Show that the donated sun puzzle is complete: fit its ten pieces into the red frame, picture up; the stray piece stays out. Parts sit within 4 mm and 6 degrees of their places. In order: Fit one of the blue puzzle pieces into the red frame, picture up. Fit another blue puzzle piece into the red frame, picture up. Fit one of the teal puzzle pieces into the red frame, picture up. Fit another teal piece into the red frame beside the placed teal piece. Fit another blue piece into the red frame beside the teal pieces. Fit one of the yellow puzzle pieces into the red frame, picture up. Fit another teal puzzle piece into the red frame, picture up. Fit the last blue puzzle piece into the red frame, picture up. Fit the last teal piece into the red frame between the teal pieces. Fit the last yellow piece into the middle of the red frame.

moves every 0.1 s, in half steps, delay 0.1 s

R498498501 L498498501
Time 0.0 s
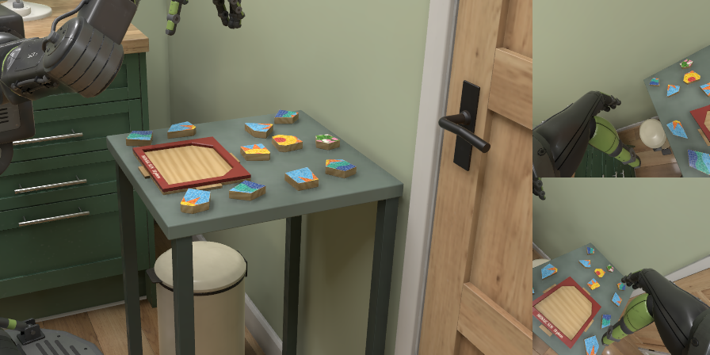C525 R474586596500600499581501558096t515488623i521606624m504606625r487607622l472604602e438580521 L447593672500600500420500440096t515512623i521394624m504394625r487393622l472396602e376558715

B501497496
B502490485
B503479470
R502500495 B505469456
B506461445
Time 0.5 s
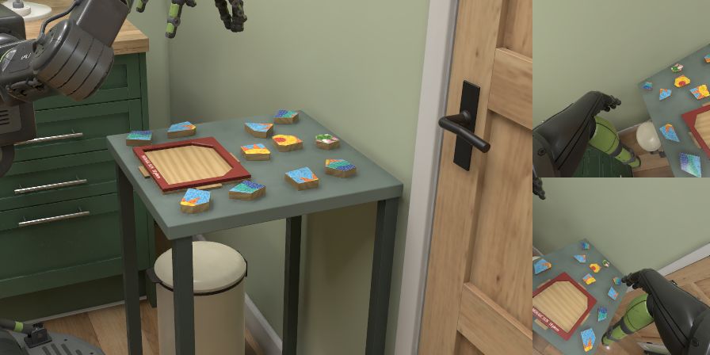C525 R475586585500600499585501553096t515488623i521606624m504606625r487607622l472604602e437580514 L453593663500600499416500445096t515512623i521394624m504394625r487393622l472396602e383558710

B506455436
B507450431
B507448428
B506449428
B506453432
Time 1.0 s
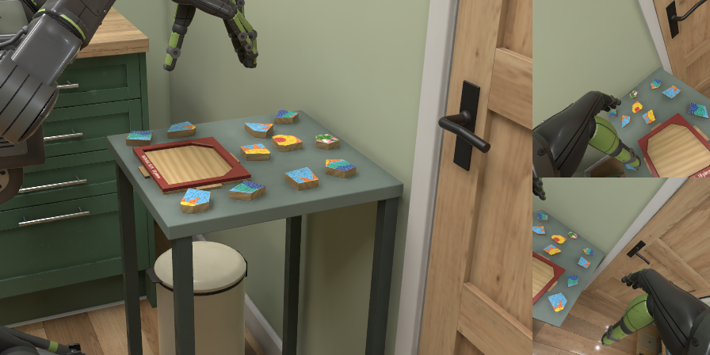C525 R481587534499600499595501531096t515488623i521606624m504606625r487607622l472604602e425580478 L479593615500600500405500468096t515512623i521394624m504394625r487393622l472396602e420558681

B506458440
B505465450
B504473462
B503483476
B501493490
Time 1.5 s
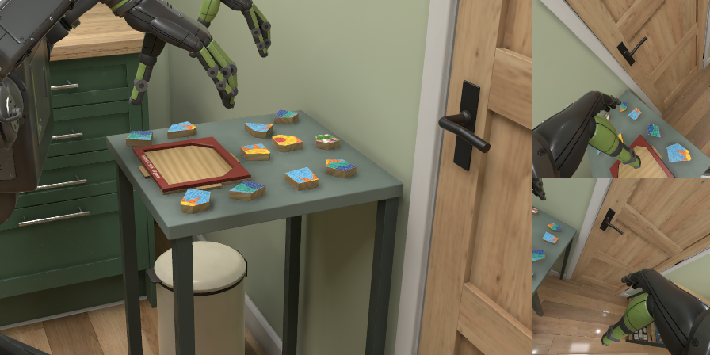C525 R474586496499600500599501512096t515488623i521606624m504606625r487607622l472604602e408579450 L488593576500600500401500487096t515512623i521394624m504394625r487393622l472396602e446558650

hold
hold
hold
hold
hold
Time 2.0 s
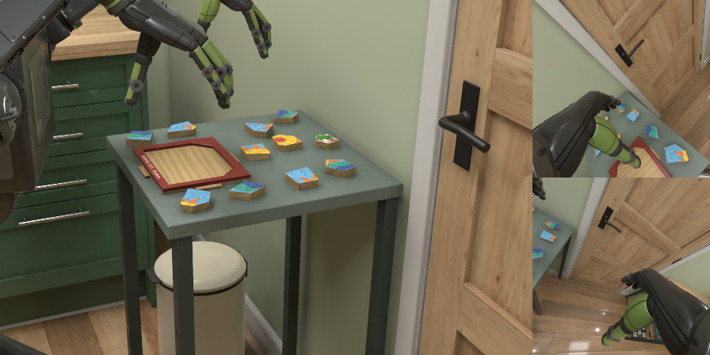C525 R474586496499600499599501511096t515488623i521606624m504606625r487607622l472604602e406579448 L488593575500600499401500488096t515512623i521394624m504394625r487393622l472396602e447558647

hold
hold
hold
Lm500501500
R498498501 Li498500500m500515500r500508501l500501501
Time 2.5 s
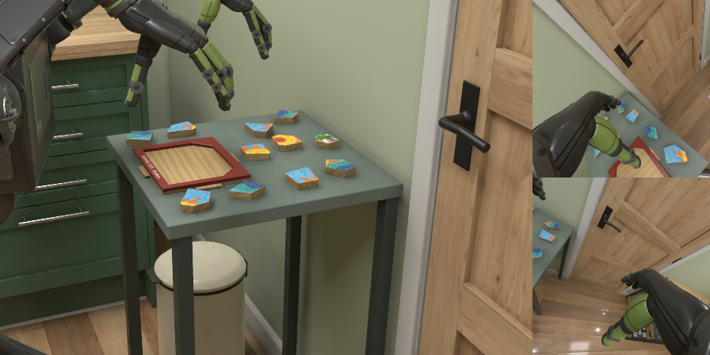C525 R474586495499600499599501511096t515488623i521606624m504606625r487607622l472604602e406580447 L488593575500600500401500488096t515512623i521394624m504394625r487393622l472396602e448558647

Li496500500m500547485r500538496l502520507
Li495500500m501554465r502562471l505552498
Lm502539454r502551450l507561471
Li498500500m502516466r503524453l505539452
Ll502512465
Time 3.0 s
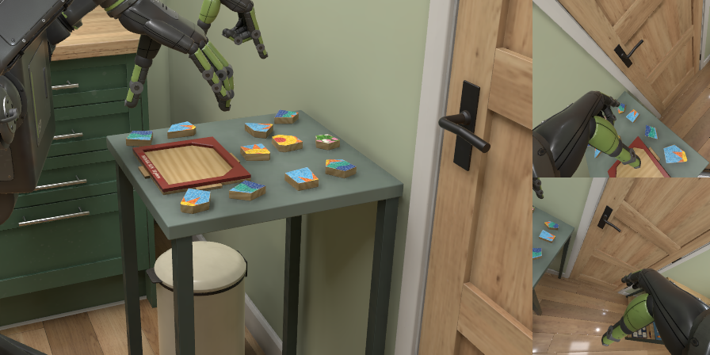C525 R474586495499600500599501511096t515488623i521606624m504606625r487607622l472604602e406580447 L488593574500600500401500488072t515512623i516396624m505454584r490459582l478458587e448558647

Ll500499484
Lr500500498l501500497
L501536502500502500500t500489501i500511501r500499499l500499497
L507604506500506500500i500511502
L513654509500510500500t500493501r500500499e536570525
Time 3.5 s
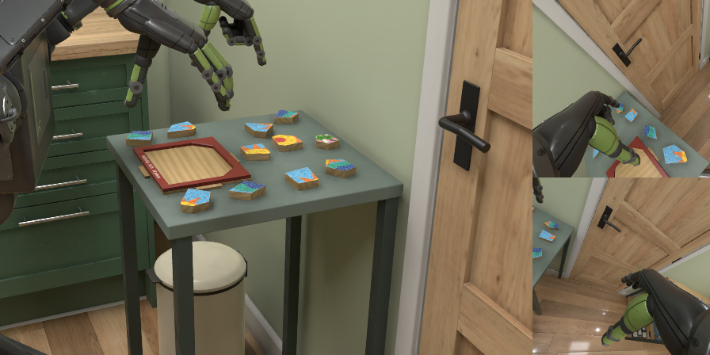C525 R474586495499600500599501511096t515488623i521606624m504606625r487607622l472604602e406580447 L488599574500600500401500489061t515506624i515402625m506457575r490460567l479461560e448560647

L513666509500510500500t500495500i500504500e534576522
L522636514500520500500t500493501i500508501m500500499r500500499e524572529
R498498501 L538580524499538498500t500497500i500502500e507560549
L553538533497550499500t500491500i500509500m500500498r500500499l501500499e495548562
L559526537498554501500t500501500i500498500m499500500r500500501l501500500
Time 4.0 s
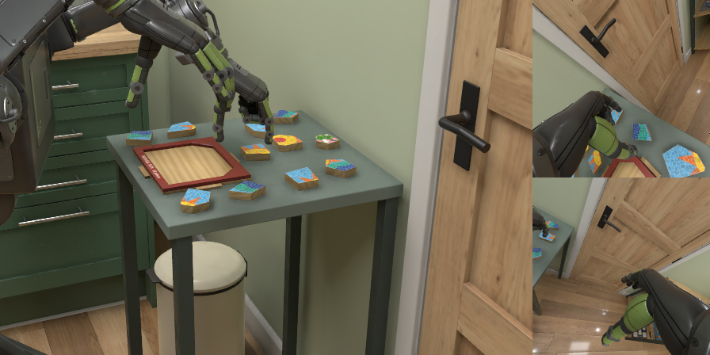C525 R474586495499600500599501511096t515488623i521606624m504606625r487607622l472604602e406580447 L496633578500600500401500512048t515497625i515410626m506457574r490460566l478461560e455578656

L561528538500554500500t500503500i500496500m500500501r500500501
L561528536500554500500
L561528536499556498500i500498499
L561528536499556498500
L559524537499554498500
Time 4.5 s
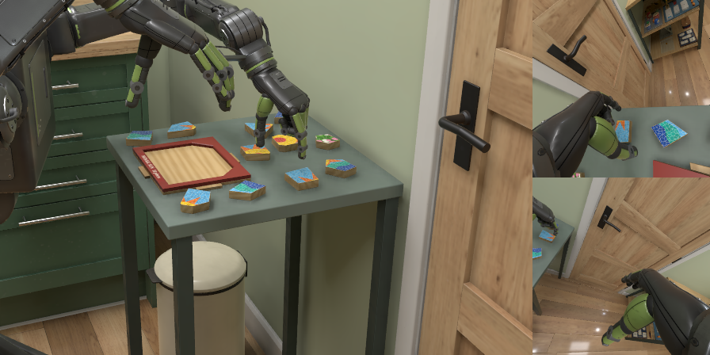C525 R474586495499600500599501511096t515488623i521606624m504606625r487607622l472604602e406580447 L512641588499600500420499559050t515498625i515408626m506457574r490460566l479461560e454591668

L555520534499552498500
L546516527499542498500
L531516519499530498500
L513512509499518498500
L503504505
